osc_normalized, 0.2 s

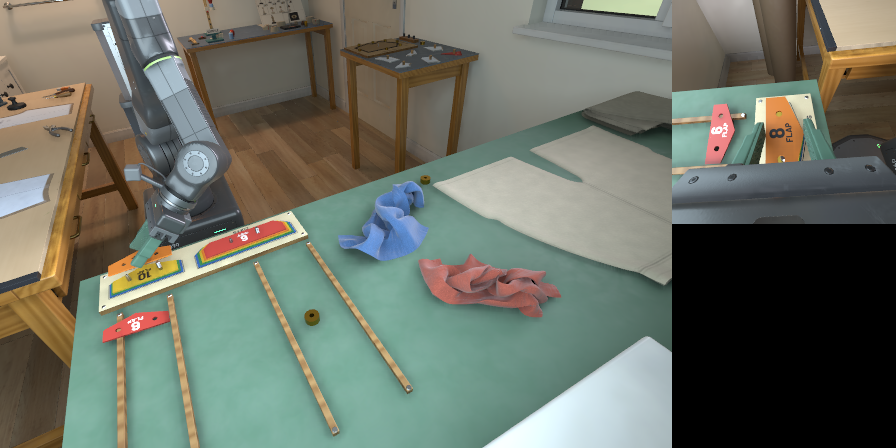R 406 -101 855, 2 -76 -65, -100 -2 0, 48. Base. Camera 1059 56 1302, -73 30 -61, 43 90 -8

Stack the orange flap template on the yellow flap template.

[-0.007, -0.031, -0.052, 0.001, -0.006, -0.008, 0.28, 0.000, 0.000, 0.000]
